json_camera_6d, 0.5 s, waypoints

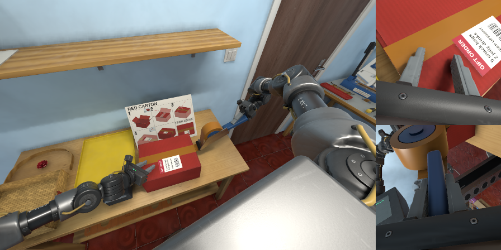R 242 -7 744, -71 70 -6, 43 50 75, 22. L -197 202 713, 38 -13 92, 88 35 -32, 40. Base. Head -28 48. Camera 823, 0 -67 -74
{"right": {"position": [0.242, -0.007, 0.744], "rotation": [-0.555, -0.510, 0.657, 0.432, 0.499, 0.751], "gripper": 0.022}, "left": {"position": [-0.197, 0.202, 0.713], "rotation": [0.280, -0.928, -0.244, 0.880, 0.350, -0.321], "gripper": 0.040}, "base": [0.000, 0.000, 0.000], "head": [-0.487, 0.836]}

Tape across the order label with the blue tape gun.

{"right": {"position": [0.230, 0.013, 0.759], "rotation": [-0.565, -0.512, 0.647, 0.389, 0.527, 0.756], "gripper": 0.000}, "left": {"position": [-0.198, 0.210, 0.720], "rotation": [0.291, -0.931, -0.218, 0.880, 0.350, -0.322], "gripper": 0.040}, "base": [0.000, 0.000, 0.000], "head": [-0.486, 0.836]}
